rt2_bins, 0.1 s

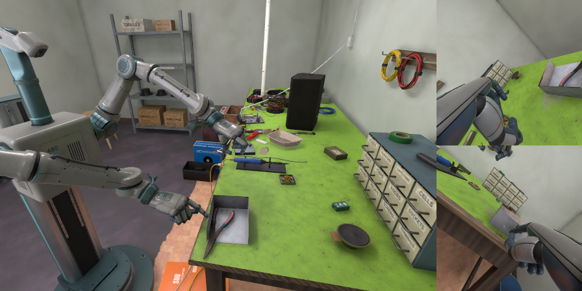R 616 29 2, 36 8 -93, 91 20 37, 0, tips 33 78 94, 29 110 116, 6 29 74, -8 26 69, -19 29 64. L 687 255 141, 31 5 -95, -93 24 -29, 20, tips 16 -21 105, 17 -76 105, 6 -36 87, -9 -32 79, -18 -32 70. Camera 939 -384 521, -41 80 -44, 90 44 -3

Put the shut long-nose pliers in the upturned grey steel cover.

0 129 128 128 128 128 128 255 128 128 128 128 128 128 128 128 128 128 128 128 128 128 128 128 128 128 128 128 128 199 128 128 128 128 128 128 128 128 128 128 128 128 128 128 128
